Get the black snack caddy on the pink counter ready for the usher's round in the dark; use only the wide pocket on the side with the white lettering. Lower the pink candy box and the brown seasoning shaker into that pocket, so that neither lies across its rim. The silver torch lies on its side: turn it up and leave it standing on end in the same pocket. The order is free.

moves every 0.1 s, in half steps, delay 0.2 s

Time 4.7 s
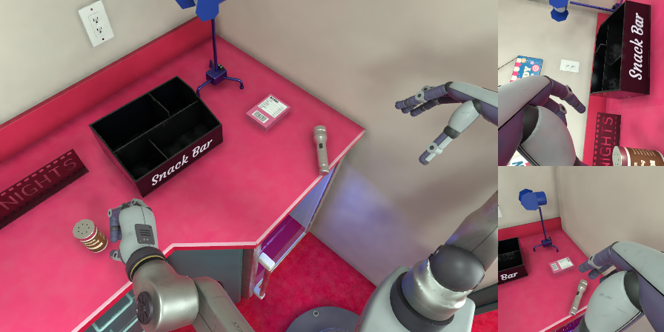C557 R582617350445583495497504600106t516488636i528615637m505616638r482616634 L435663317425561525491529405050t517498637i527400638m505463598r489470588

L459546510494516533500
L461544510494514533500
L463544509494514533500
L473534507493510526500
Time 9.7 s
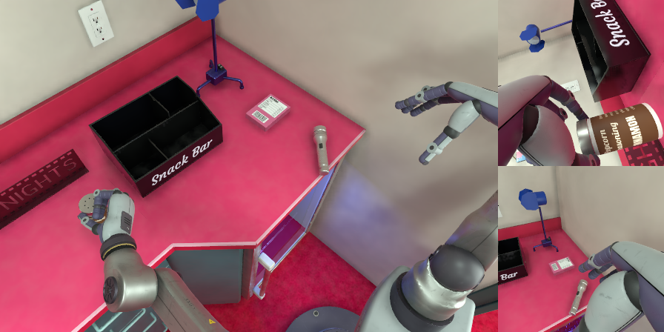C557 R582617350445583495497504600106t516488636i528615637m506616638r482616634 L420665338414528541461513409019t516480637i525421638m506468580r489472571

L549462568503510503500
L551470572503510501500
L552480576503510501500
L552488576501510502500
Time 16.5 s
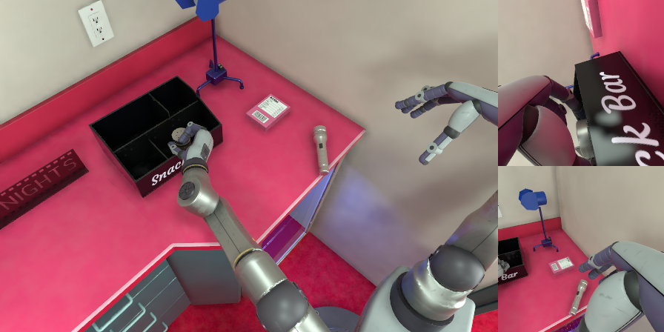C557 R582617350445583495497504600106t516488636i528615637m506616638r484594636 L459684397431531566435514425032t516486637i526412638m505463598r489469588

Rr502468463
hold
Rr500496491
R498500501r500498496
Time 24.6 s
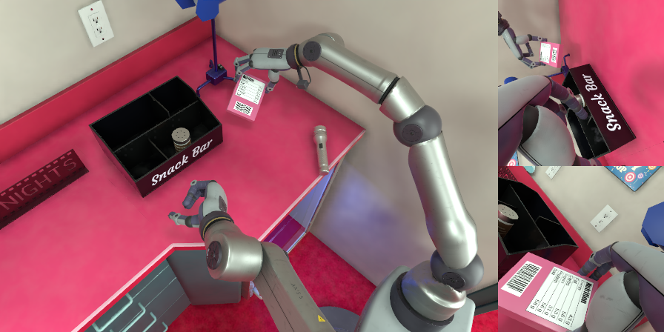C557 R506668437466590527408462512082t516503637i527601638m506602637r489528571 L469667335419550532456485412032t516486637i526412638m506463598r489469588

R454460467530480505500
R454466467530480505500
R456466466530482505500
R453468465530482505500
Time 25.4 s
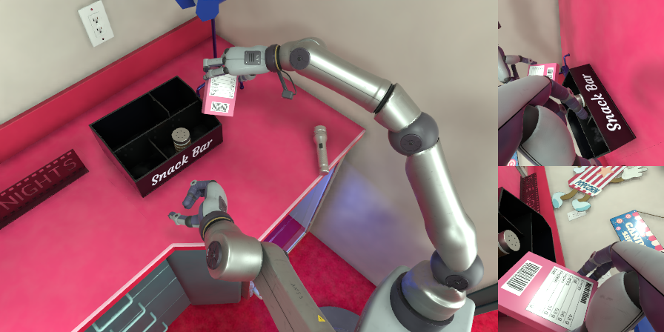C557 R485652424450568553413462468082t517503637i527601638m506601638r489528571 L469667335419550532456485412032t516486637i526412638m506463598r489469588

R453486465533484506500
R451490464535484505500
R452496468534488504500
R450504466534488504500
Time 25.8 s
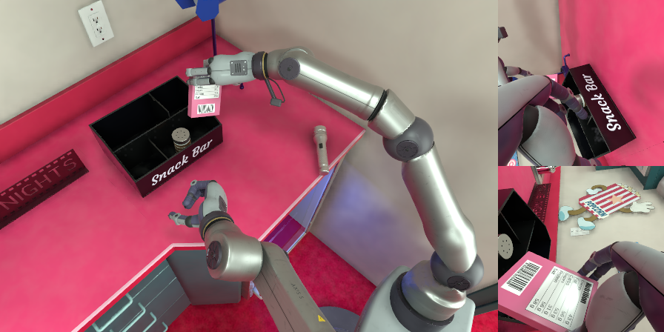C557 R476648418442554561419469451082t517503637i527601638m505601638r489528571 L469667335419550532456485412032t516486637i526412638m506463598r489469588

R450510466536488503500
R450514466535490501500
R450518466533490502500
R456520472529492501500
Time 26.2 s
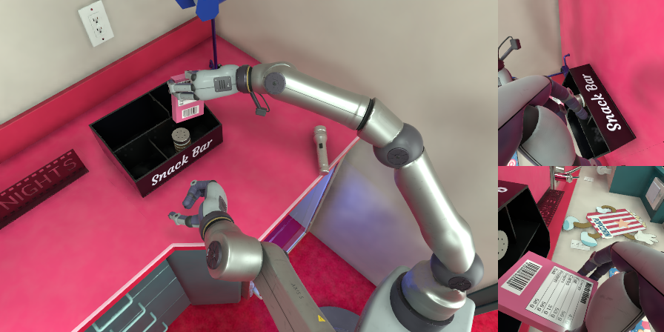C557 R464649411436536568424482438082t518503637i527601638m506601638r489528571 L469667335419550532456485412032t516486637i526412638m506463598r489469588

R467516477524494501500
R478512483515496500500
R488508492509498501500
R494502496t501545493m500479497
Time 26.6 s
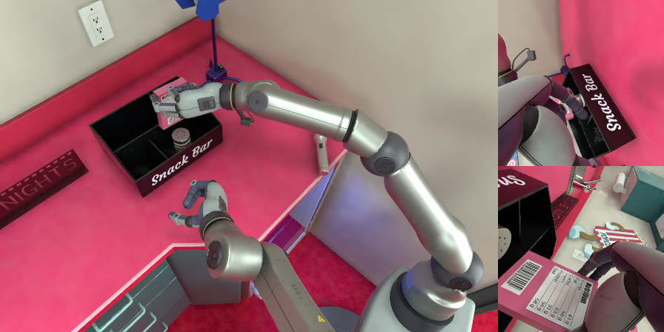C557 R456652405433522571427496432082t518503637i527601638m506601638r489528571 L469667335419550532456485412032t516486637i526412638m506463598r489469588

hold
hold
hold
R500504500
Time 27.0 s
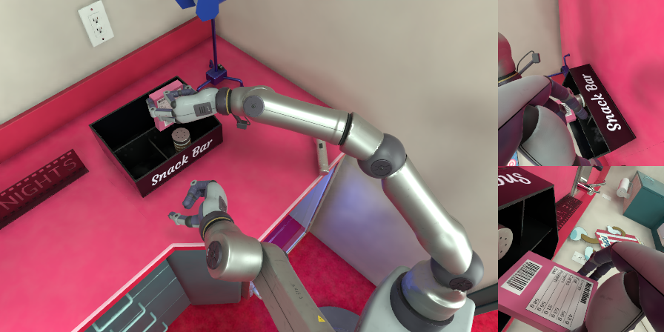C557 R454652405432520571427497431082t517503637i527601638m506601638r489528571 L469667335419550532456485412032t516486637i526412638m506463598r489469588

R500510500499498498500
R500520500
R498526501499498498500
R499534503498500496500
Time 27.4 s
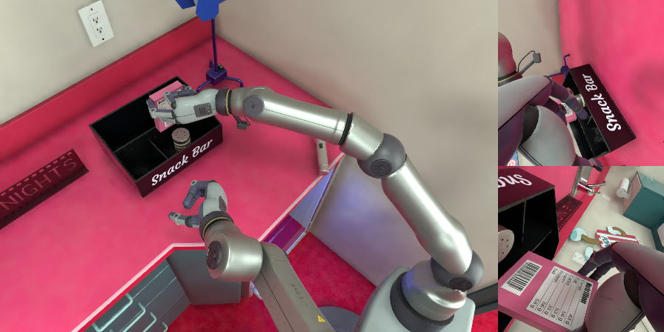C557 R454654405432520570428498431082t517503637i527601638m505601638r489528571 L469667335419550532456485412032t516486637i526412638m506463598r489469588

R499540503498500496500
R498546501497500497500
R496552502498500494500
R496552502498500494500
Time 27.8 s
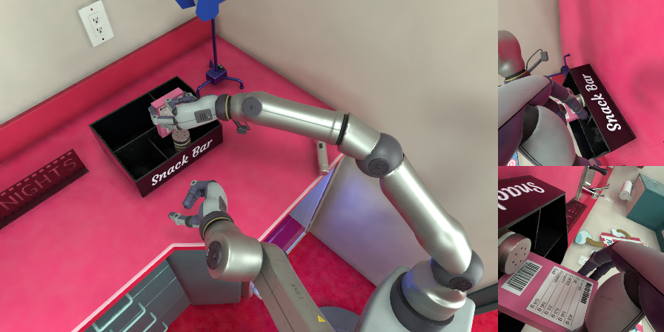C557 R454663405432523570428498431082t517503637i527601638m506601638r489528571 L469667335419550532456485412032t516486637i526412638m506463598r489469588

R496552502498500496500
R499546503498500496500
R498542501
R498530501
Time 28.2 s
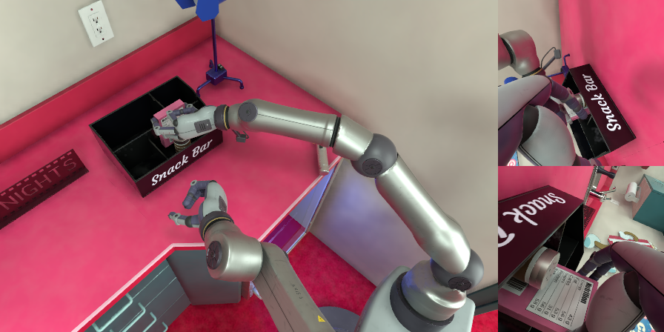C557 R453675405433526570428500431082t517503637i527601638m505601638r489528571 L469667335419550532456485412032t516486637i526412638m505463598r489469588

R498516501497500499500
R500506500
hold
hold
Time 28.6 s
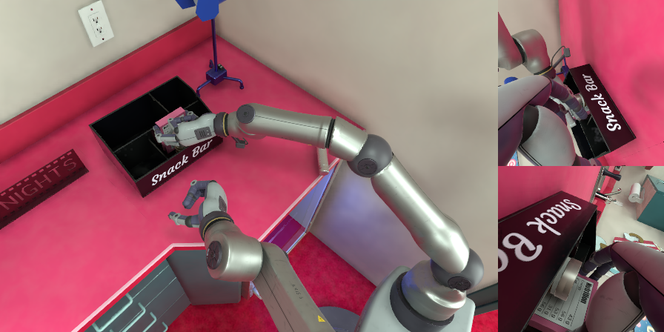C557 R453679406433528569428499431082t517503637i527601638m506601638r489528571 L469667335419550532456485412032t516486637i526412638m505463598r489469588

hold
R500502500
R500506500
R500510500
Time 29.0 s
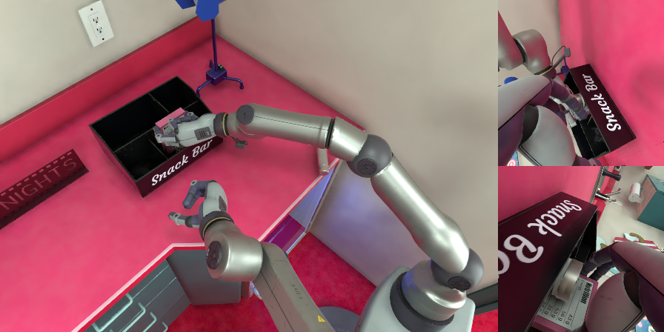C557 R453679405433528569428500431082t517503637i527601638m506601638r489528571 L469667335419550532456485412032t516486637i526412638m505463598r489469588

R500512500
R500512500
R500512500
R500500500
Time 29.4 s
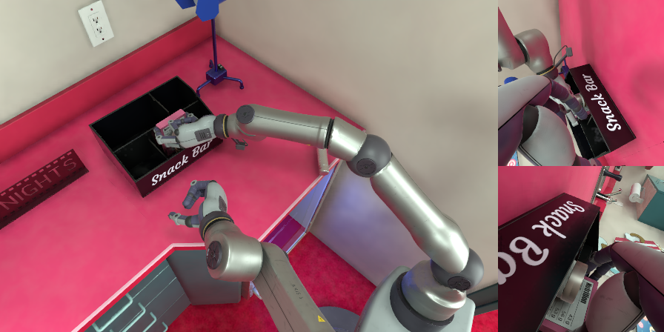C557 R453681405433527569428499431082t516503637i527601638m505601638r489528571 L469667335419550532456485412032t516486637i526412638m506463598r489469588

R500498500
hold
hold
hold
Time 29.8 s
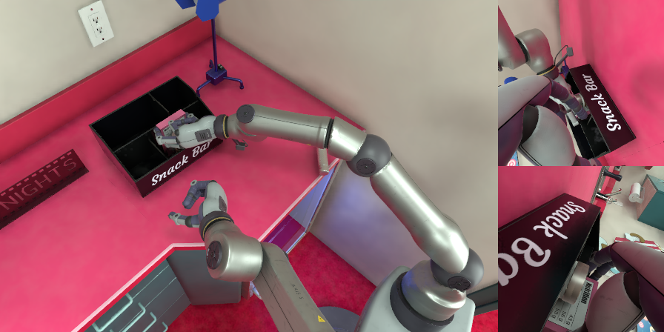C557 R453681406433528569428499431082t516503637i527601638m506601638r489528571 L469667335419550532456485412032t516486637i526412638m506463598r489469588

hold
R500500500t501527499i499485500m500487499
Rt500505500i500498500m500498500
Rt500499500i500501500m500501500
Rt500499500i500501500m500501500
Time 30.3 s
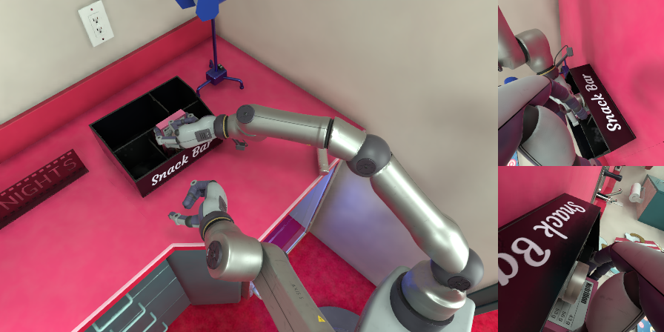C557 R453681405433528569428499431084t516502637i527602638m506602638r489528571 L469667335419550532456485412032t516486637i526412638m505463598r489469588

Rt500499500i500501500m500502500
Rt500499500i500502500m500502500
Rt500494500i501506500m500507500r500500505
Rt500490499i501510500m500509500r500501510
Rt500493499i501507500m500507500r500501512
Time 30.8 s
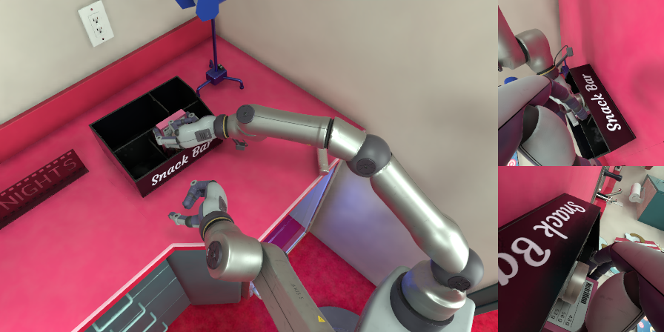C557 R453681405433528569428499431090t516498637i527605638m505605638r489528571 L469667335419550532456485412032t516486637i526412638m506463598r489469588

Rt500497500m500503500r500502510
Rr500502507
Ri500499500r500502505
hold
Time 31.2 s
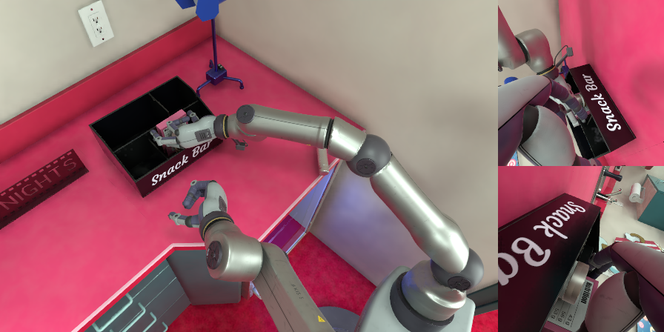C557 R453681405433528569428500431106t516490636i528613638m505613638r489529584 L469667335419550532456485412032t516486637i526412638m506463598r489469588

hold
R505496496
R510492492
R517484482
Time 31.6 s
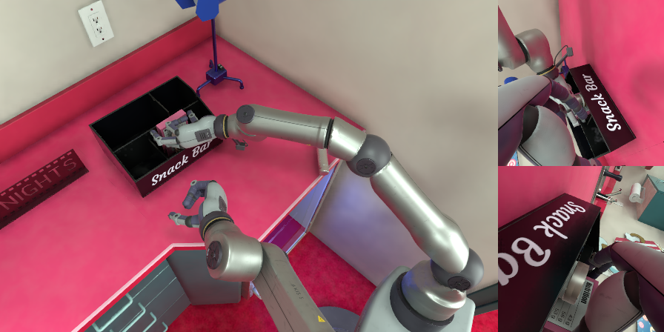C557 R453681405433528569428500431106t516490636i528612638m505613638r489531588 L469667335419550532456485412032t516486637i526412638m506463598r489469588

R526476474
R537466463
R540464460
R535468464
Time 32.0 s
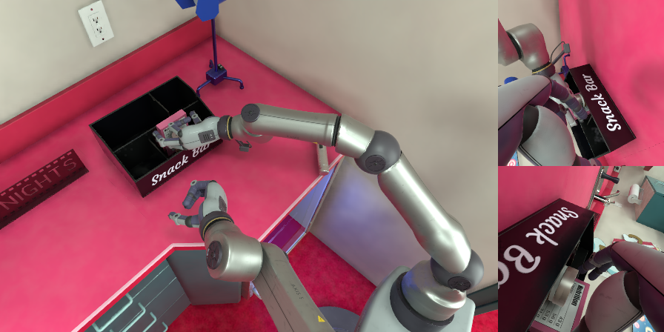C557 R458676400433528569428499431106t516490636i528612638m506613638r489531588 L469668335419550532456485412032t516486637i526412638m505463598r489469588

R526480474
R514490486
hold
hold
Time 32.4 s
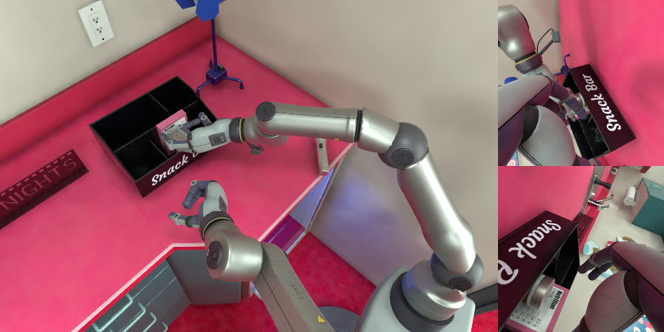C557 R464671394433528569428499431106t516490636i528612638m506613638r489531588 L469668335419550532456485412032t516486637i526412638m505463598r489469588

hold
hold
Ri500501500m500494501
Rt500499500m500469498
Rt500498500i500502500m500442482
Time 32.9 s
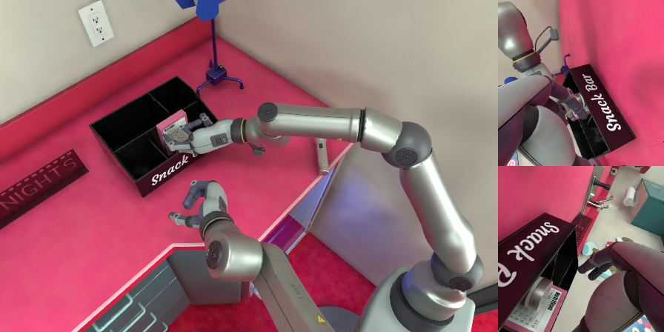C557 R464671394433528569428499431106t516490636i528612638m506613638r489531588 L469667335419550532456485412032t516486637i526412638m506463598r489469588

Rm500438468
Rt500498500m500456464
hold
Rm500494490
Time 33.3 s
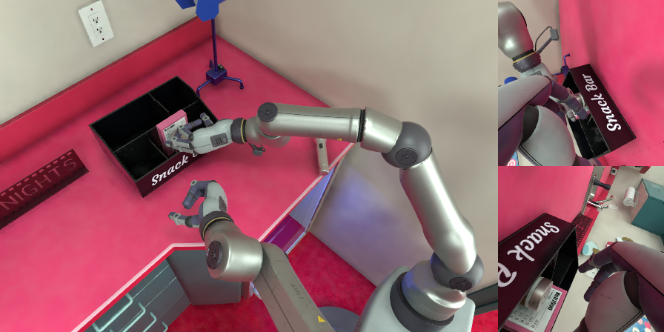C557 R464671394433528569428499431076t516489636i528614637m506549616r489531588 L469667335419550532456485412032t516486637i526412638m506463598r489469588

Rm500498497
R503500501t501508502i500497501
R512502504496500500500t500514502i499492501
R524502505490502497500t500516501i499489500
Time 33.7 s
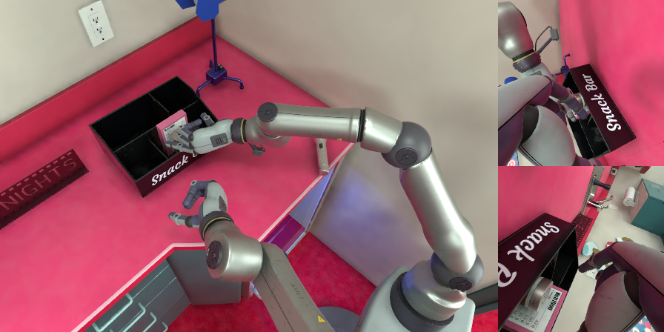C557 R464671394433528569428499431071t516488635i528614637m505537599r489531588 L469667335419550532456485412032t516486637i526412638m506463598r489469588

R545504510481506495500t500512500i499489500
R565508510473508492500t500510500i499490500
R577510514468510491500t500505500i499489500
R581512513467510492500t500506500i500496500m500500499
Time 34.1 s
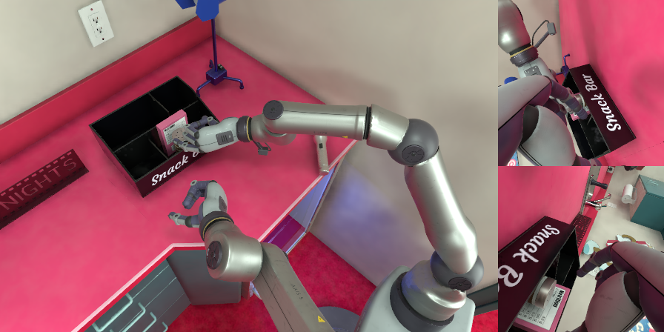C557 R471672395436537567426494433047t517506637i527601638m505536599r489531588 L469668335419550532456485412032t516486637i526412638m506463598r489469588

R585512513466512490500t501519498i499485499m500499496r500499497
R584512511465512488500t500501500i500498500m500501500r500500501
R584512509465514488500t500507499i499488499m500500499r500500499
R582514510468514489500t499490500i500504500m500501502r500501502
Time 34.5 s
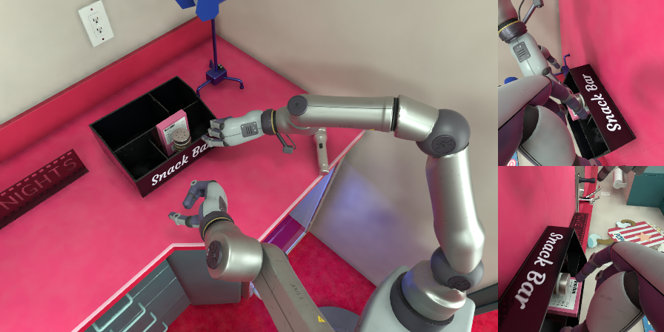C557 R489675397444556560421483442026t517519636i526588638m505536597r489530587 L469668335419550532456485412032t516486637i526412638m506463598r489469588

R583512507469516489500
R583512507469516487500
R580510504469516487500i500503500
R581512504469518487500
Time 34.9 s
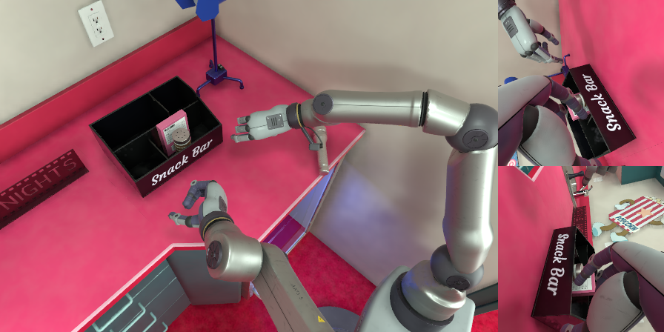C557 R510679398456576548413476457036t516511636i526591638m505537598r489531588 L469668335419550532456485412032t516486637i526412638m505463598r489469588

R578510501471520486500
R578510501472520485500
R577508499472522485500
R577508499472522485500
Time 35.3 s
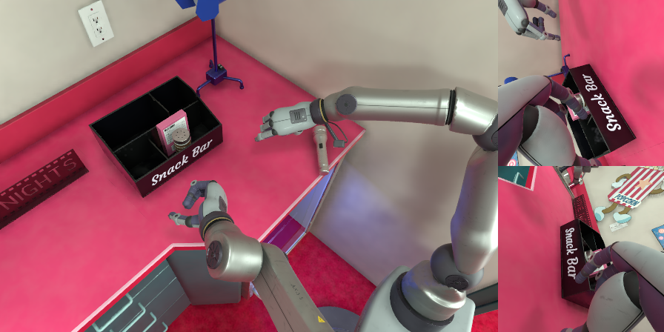C557 R526682398467587536407476473038t516510636i526592638m505537598r489531588 L469668335419550532456485412032t516486637i526412638m506463598r489469588

R574508496474522485500
R573510494476522484500
R571510493478524483500
R571508493478524483500
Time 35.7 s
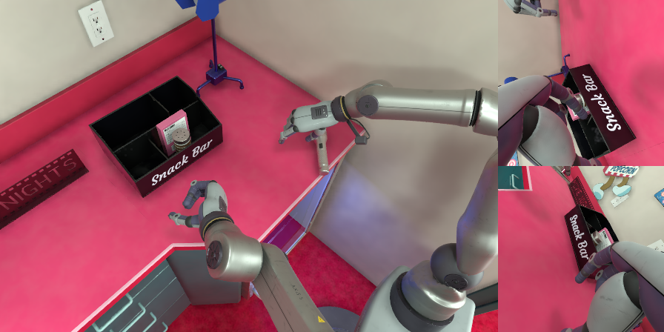C557 R543684396482596522402483493038t516510636i526592638m505537598r489531588 L469668335419550532456485412032t516486637i526412638m506463598r489469588

R568508492479524485500
R562508492481524486500
R543506493487518488500
R528504495493512492500
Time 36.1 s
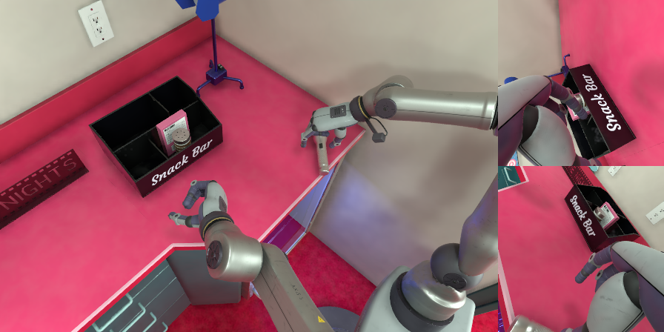C557 R560686393496600506401495515038t516510636i526592638m505537598r489531588 L469668335419550532456485412032t516486637i526412638m505463598r489469588

R512502497
R504500500499500498500
hold
R500500500
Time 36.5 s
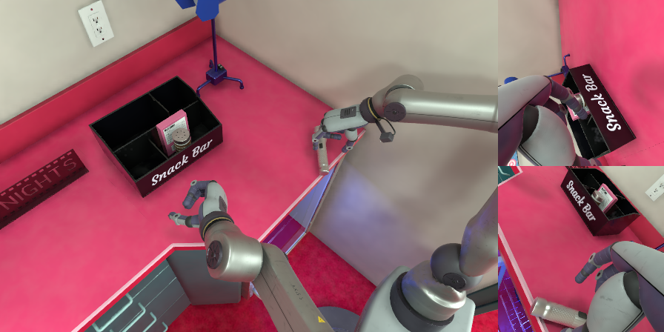C557 R564687393500600503402499521038t516510636i526592638m505537598r489531588 L469667335419550532456485412032t516486637i526412638m506463598r489469588

Rt501504500i500497500
R498510501t500506500i499495500
R498522501
R498536501500498500500t500504500i500496500r500500499
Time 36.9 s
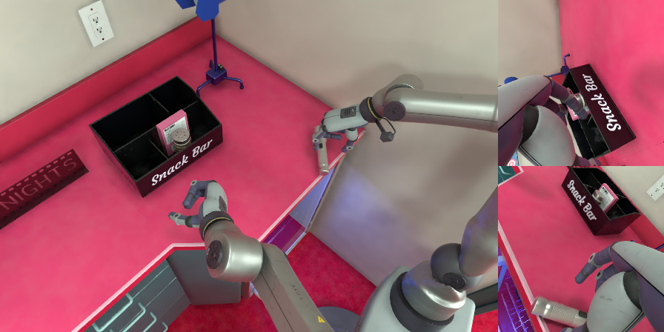C557 R564688393500600503402500520034t517513636i526589638m506537598r489531588 L469667335419550532456485412032t516486637i526412638m506463598r489469588

R497548499t501516499i499484498m500498496r500499496
R498548501t501500500i500497500m500499500r500499500
R500542500t500497500i500503500m500500501r500500501
R500534500
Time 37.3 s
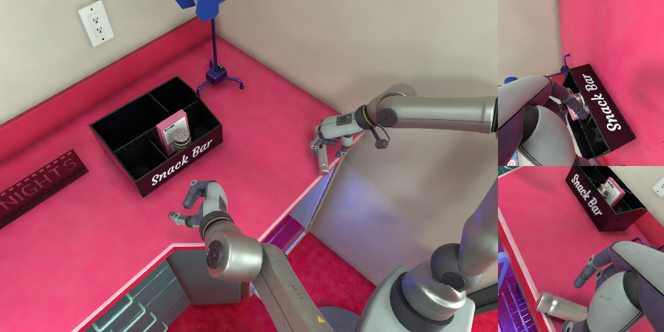C557 R564697393500600503402500520017t517524636i525578637m506535596r489530586 L469667335419550532456485412032t516486637i526412638m505463598r489469588

R501524502
R502516499
R502512499
R500506500
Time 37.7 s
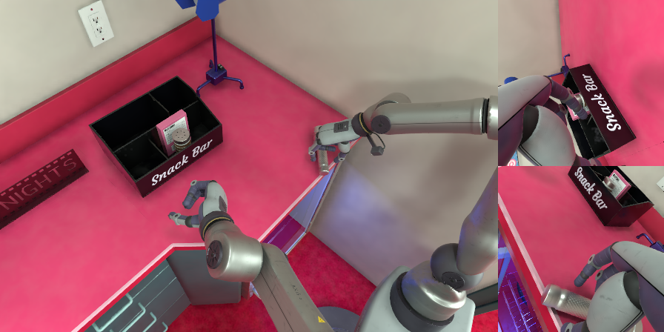C557 R564703393500600503402500519028t516516636i526585638m505536598r489531588 L469667335419550532456485412032t516486637i526412638m506463598r489469588

hold
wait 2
Rt500506500i499495500
Rt500512500i499489500
Rt500512500i499488500
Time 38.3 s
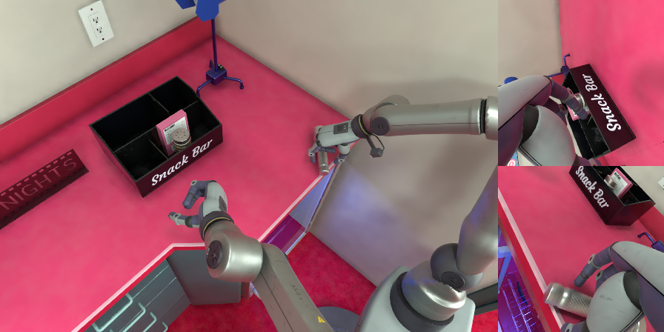C557 R564703393500600503402500519027t516517636i525584638m505536598r489531588 L469667335419550532456485412032t516486637i526412638m505463598r489469588

Rt500510500i499489500
Rt500509500i499488500
Rt500509500i499490500
Rt500499500i500498499
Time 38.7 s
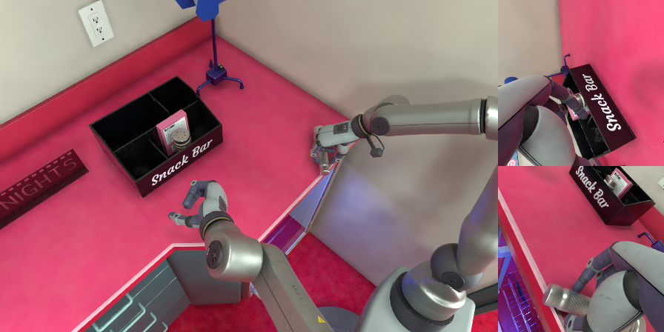C557 R564703393500600503402500519006t516530637i524570638m506536598r489531588 L469667335419550532456485412032t516486637i526412638m506463598r489469588

Rt501505498i500493497m500499497r500499497
Rt502512496i499487494m500498495r500498495
Rt502515496i499486495m500498495
Rt502516496i499485495m500498495r500499495
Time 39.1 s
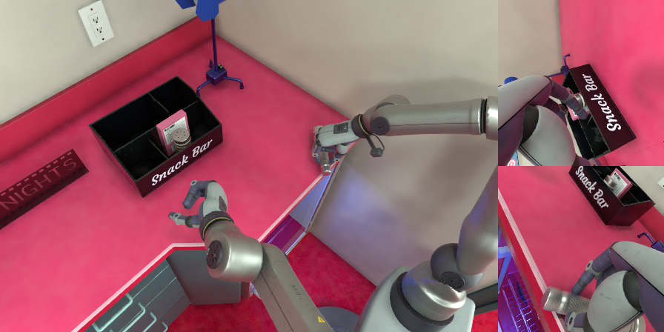C557 R564703393500600503402500519006t516530637i524569638m505536597r489530587 L469667335419550532456485412032t516486637i526412638m505463598r489469588

Rm500498495r500499495
Rm500498495r500499495
Rm500498495r500499495
Rm500499495r500499495
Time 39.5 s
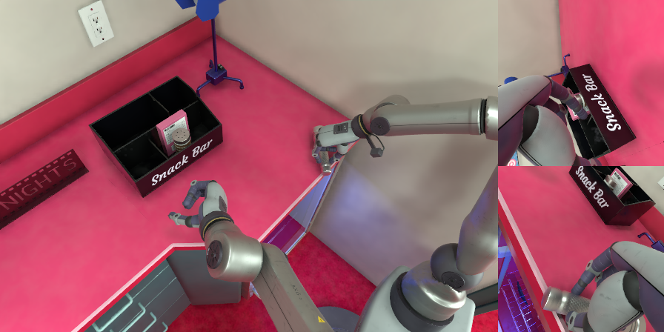C557 R564703393500600503402500520003t516531636i524568638m506533589r489528579 L469667335419550532456485412032t516486637i526412638m506463598r489469588

Rt501508498i499492498m500500499r500500499
Rt500500499i500501500m500501503r500501503
Rt500499500
Rt500498500i500501500
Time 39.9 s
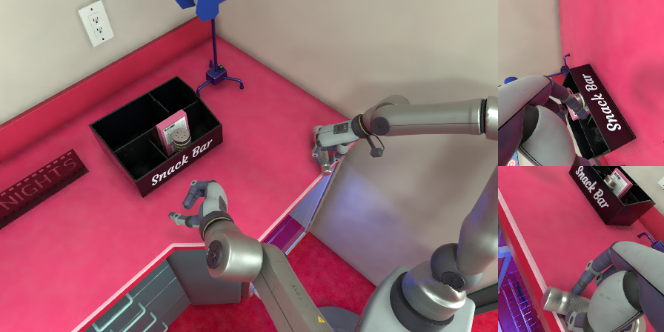C557 R564703393500600503402500520003t516531636i524569638m506532586r489528576 L469667335419550532456485412032t516486637i526412638m505463598r489469588

Rt500498500i500502500r500500501
Rt500498500i500502500
Ri500502500
Ri500502500m500501503r500500503
R500502500t501500500i500502500m500502506r500501506
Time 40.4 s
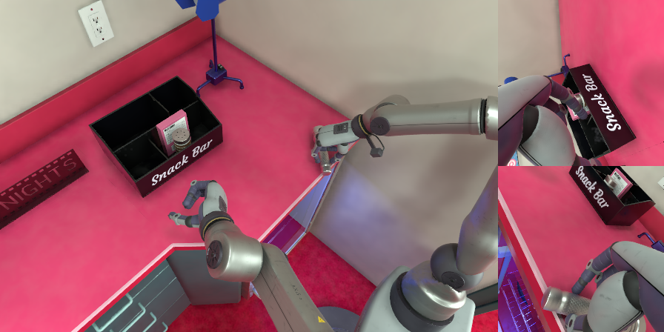C557 R564703393500600503402500519008t516528636i524572638m505533589r489528579 L469667335419550532456485412032t516486637i526412638m505463598r489469588

R500506500m500503507r500502507
R500506500i500501500m500502506r500502505
R500504500r500501503
Rm500501502
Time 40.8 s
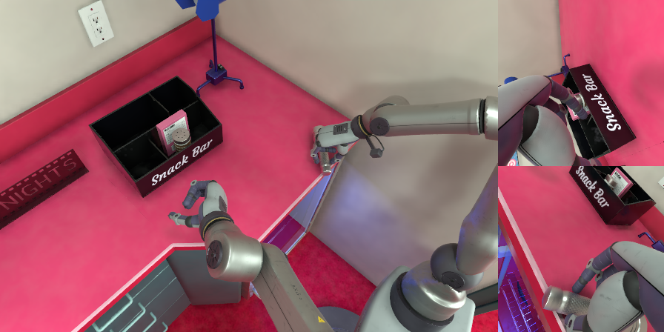C557 R564704393500600503402500520010t516528636i524574638m505535596r489530586 L469667335419550532456485412032t516486637i526412638m506463598r489469588

Rt500500501
hold
Rt500505500i499494500
Rt500510500i499489500
Rt500504499i500498499
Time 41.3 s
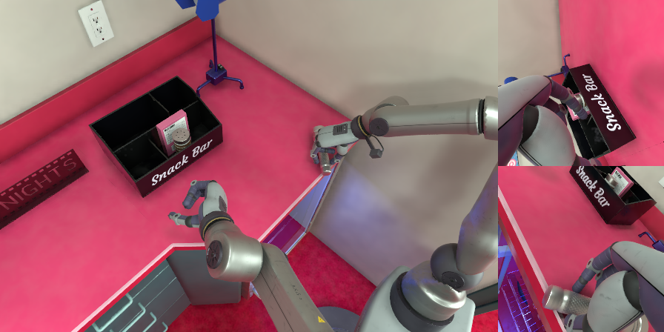C557 R564704393500600503402500519010t516528637i524573638m505536598r489530588 L469667335419550532456485412032t516486637i526412638m505463598r489469588

Rt501509498i500494497m500499497r500500498
Rt502514496i499488495m500498495r500498495
Rt502516496i499484495m500498495
Ri499484495m500498495r500499495
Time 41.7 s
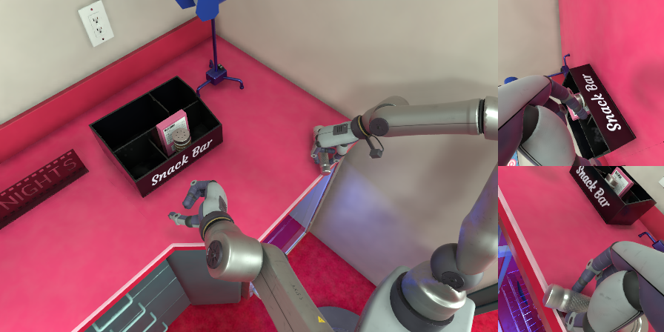C557 R564704393500600503402500519006t516531637i524572638m505535596r489530586 L469667335419550532456485412032t516486637i526412638m506463598r489469588

Rt502516496m500498495r500499495
Rm500498495r500499495
Rt502516495m500498495r500499495
Rm500499495r500499495
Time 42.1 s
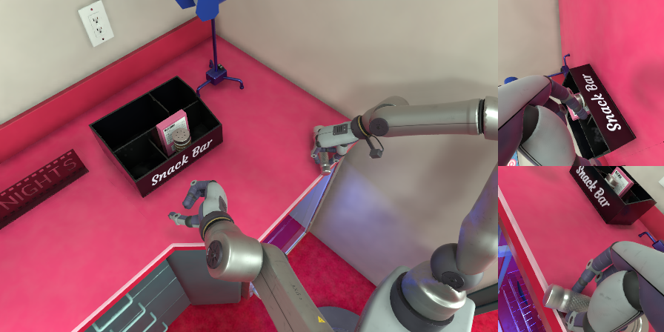C557 R564704393500600503402500520004t516531637i524571638m505532589r489528578 L469667335419550532456485412032t516486637i526412638m505463598r489469588

R496496502498502501500m500499495r500499495
R492490501497506499500m500499495r500500496
R484480504494514500500
R478468509492522501500m500500497r500501497
